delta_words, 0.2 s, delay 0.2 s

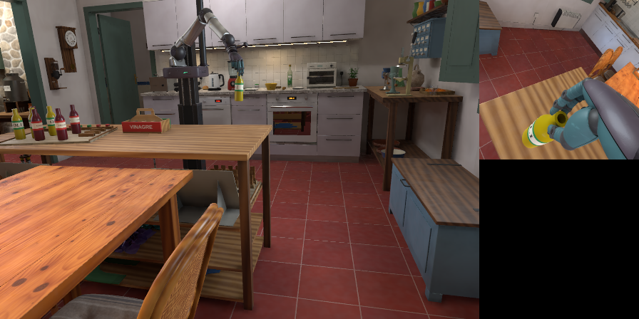R 1 44 2080, 7 100 1, 31 -1 -95, 15, tips 15 29 124, 24 57 125, 5 60 124, -10 43 56, -22 42 51. Base. Camera 1190, -1 27 96, 100 4 0

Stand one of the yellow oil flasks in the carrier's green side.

R left 1 up 2 close 14t499521493i499493498m500486493r500500500l501499501 B498401501
